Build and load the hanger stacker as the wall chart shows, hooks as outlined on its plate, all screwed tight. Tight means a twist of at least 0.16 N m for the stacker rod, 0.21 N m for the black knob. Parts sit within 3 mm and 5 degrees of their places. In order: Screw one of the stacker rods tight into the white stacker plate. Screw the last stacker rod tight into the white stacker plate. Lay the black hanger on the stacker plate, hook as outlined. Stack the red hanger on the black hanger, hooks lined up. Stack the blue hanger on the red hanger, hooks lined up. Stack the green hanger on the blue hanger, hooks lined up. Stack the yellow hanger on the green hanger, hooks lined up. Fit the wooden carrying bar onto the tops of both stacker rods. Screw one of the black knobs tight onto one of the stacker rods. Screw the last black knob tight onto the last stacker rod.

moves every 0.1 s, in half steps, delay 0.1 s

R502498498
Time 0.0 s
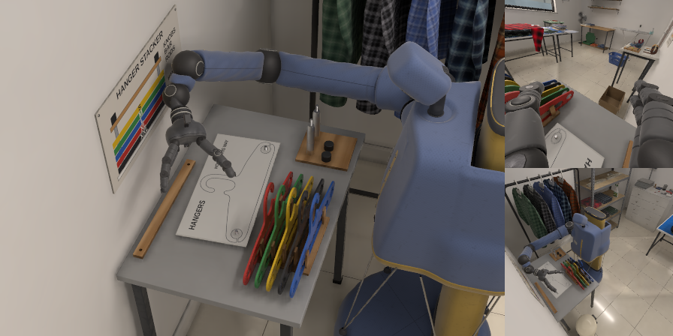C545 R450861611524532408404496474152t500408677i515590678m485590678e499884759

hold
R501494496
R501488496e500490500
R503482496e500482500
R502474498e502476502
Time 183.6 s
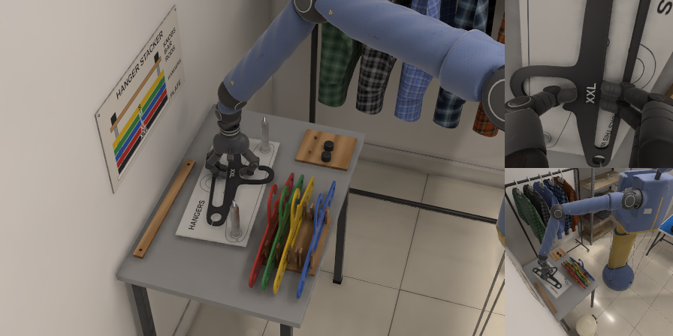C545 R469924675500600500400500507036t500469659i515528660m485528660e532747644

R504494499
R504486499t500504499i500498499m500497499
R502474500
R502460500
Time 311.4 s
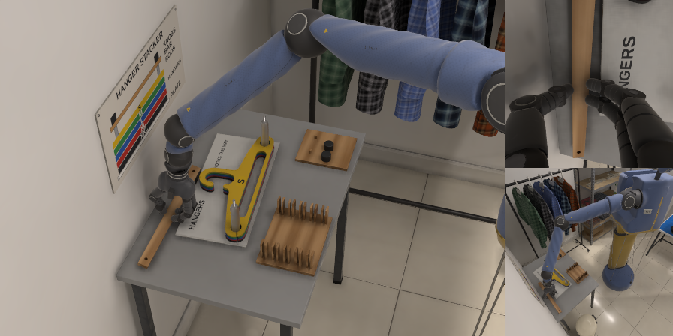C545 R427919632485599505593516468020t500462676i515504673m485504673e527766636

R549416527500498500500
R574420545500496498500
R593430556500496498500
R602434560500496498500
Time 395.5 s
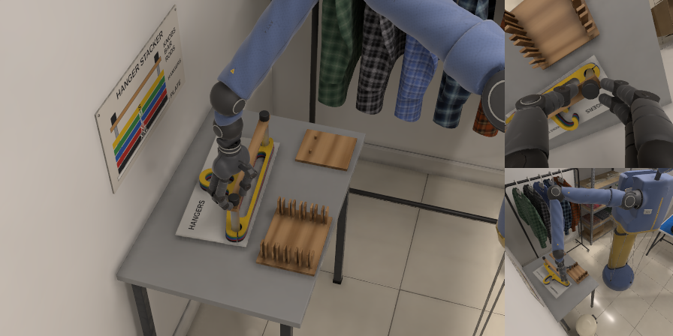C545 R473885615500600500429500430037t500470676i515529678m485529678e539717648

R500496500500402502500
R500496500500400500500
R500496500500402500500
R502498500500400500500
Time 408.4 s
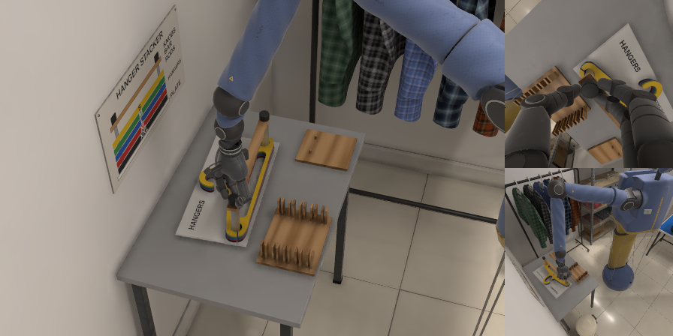C545 R473885614500600500447500585024t500476676i515523678m485521679e526702631

R502496498500602500500t500512496i500490497m500491497
R500496500500602500500t500513496i500489497m500491497
R500496500500602500500t500514495i500488497m500490497
R500496500502602500500
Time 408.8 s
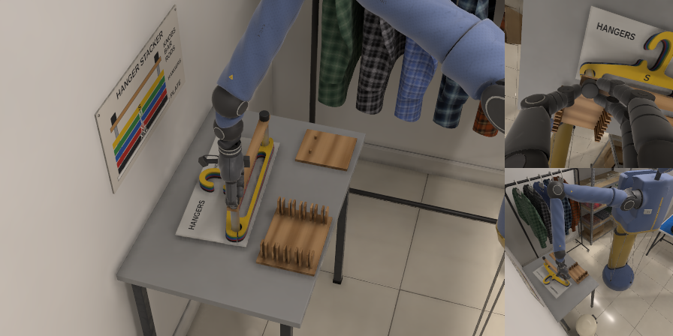C545 R473885614500600500514500599021t500477676i515522678m485520678e529705636

R500498500502602500500i500488496
R502498502500600500500
R502496502500598500500
R501498504502598500500
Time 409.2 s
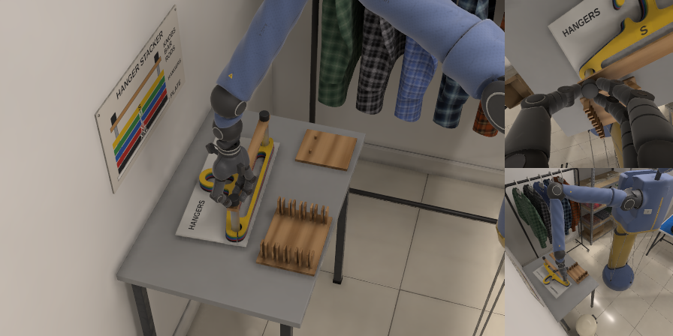C545 R472885614500600500578500562021t500477676i515521678m485519678e532709640

R501498504502598500500
R503496505500598500500
R503496505500598500500
R505498505502600500500
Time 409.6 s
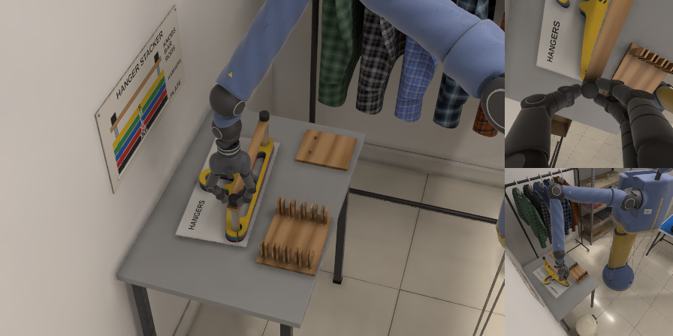C545 R472885614500600500600500495021t500477676i515521678m485519678e534711642

R505496505502598500500
R505496505500598500500
R507498505500600500500
R508498503502598500500
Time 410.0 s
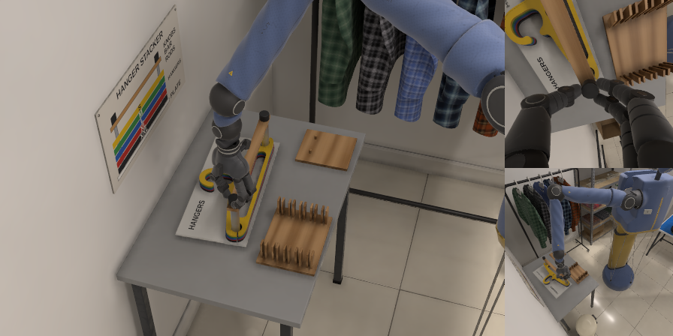C545 R472885615500600500570500429021t500477676i515521678m485519678e536713644

R510498503502598498500
R510498503500598498500
R510498503500598500500
R510496501502596500500
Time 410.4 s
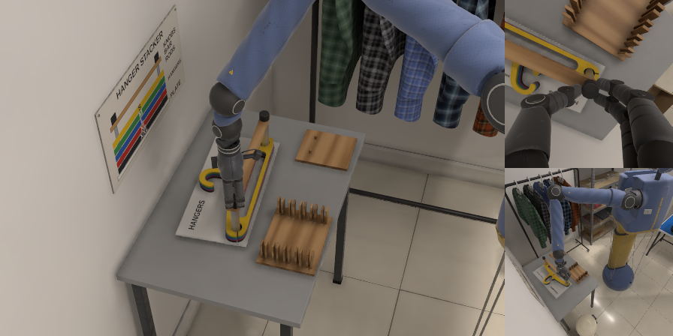C545 R472885615500600500504500400021t500477676i515521678m485520678e537714646

R510496499502598500500
R510498499500598500500
R510498499500598500500
R510496499500598498500e505524509
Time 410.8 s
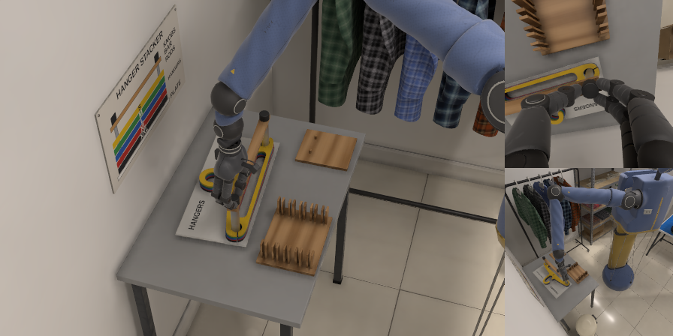C545 R473885615499600500437499423021t500477676i515522678m485520678e539715647

R508496497500598498500
R508498497500598500500
R507498497500598500500
R507496497500598500500
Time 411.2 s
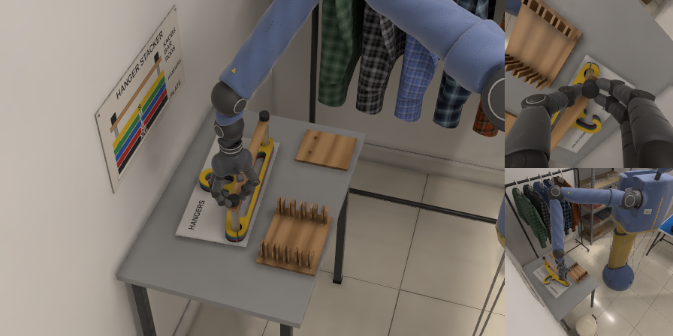C545 R473885615499600500401499484021t500478676i515522678m485520678e541718649

R505496497500598498500
R505498497500588498500
R505498497500552500500
R504496499500520500500
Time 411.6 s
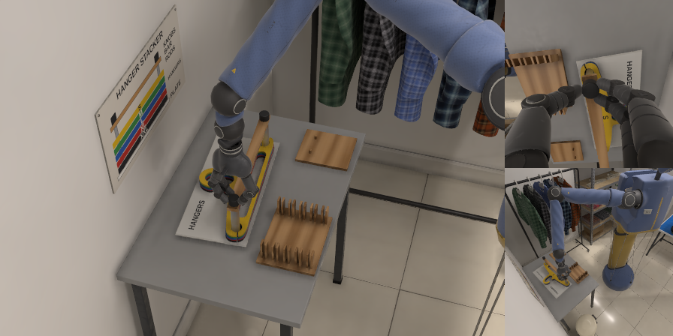C545 R473885615500600500415500552021t500478676i515522678m485520678e541719650

hold
hold
R504496499500496500500t500509496i500491497m500492497
R504496499500494500500t500503499i500497499m500498499
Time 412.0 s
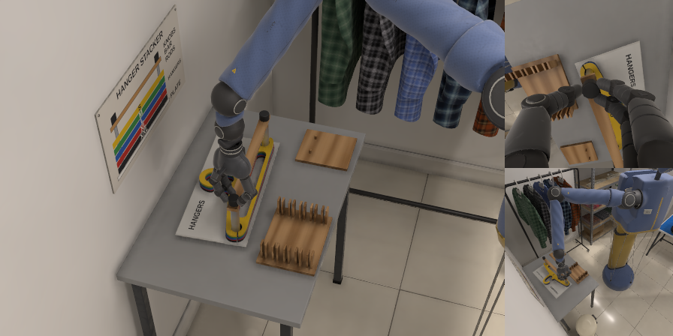C545 R473885614500600500420500559021t500478676i515522678m485520678e541719650

R504496499500488500500t500499500i500501500m500501500
R504496499500476500500t500498500i500502500m500502500
R504498499500446500500t500497500i500503500m500503500
R502498498500416500500t500495500i500503500m500505500
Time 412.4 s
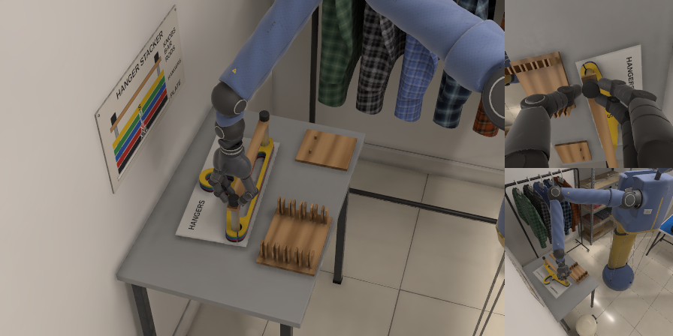C545 R473885614500600500414500551025t500476676i515525678m485522678e541719650

R502496500498404500500t500495501i500504500m500507500
R502496502498402500500m500507500
R502496502500400500500i500501500m500504500
R502496502500400500500t500498500m500501500
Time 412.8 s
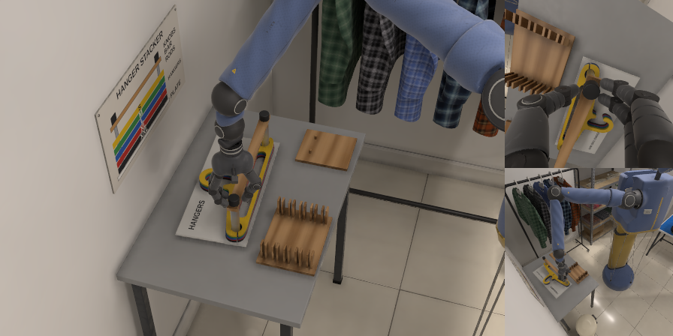C545 R473885614500600499401500487035t500471677i515529678m485529678e540718649

R502496502500402500500m500499500
R502496502500400500500
R502496500500402500500m500499500
R500496500500402502500
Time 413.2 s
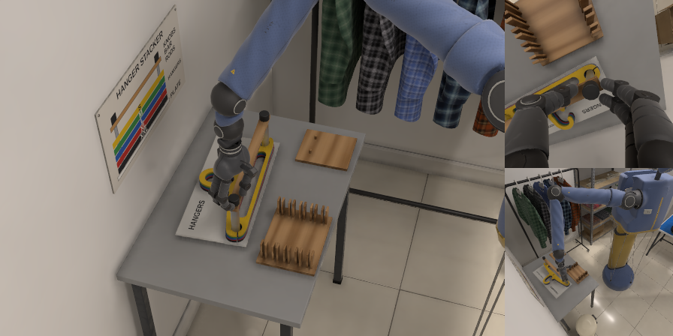C545 R473885615501600500436500423038t500469677i515529678m485530678e539716647

R500496502500402502500e494508497
R500496500500400500500
R500498500500402500500
R502498500500402500500
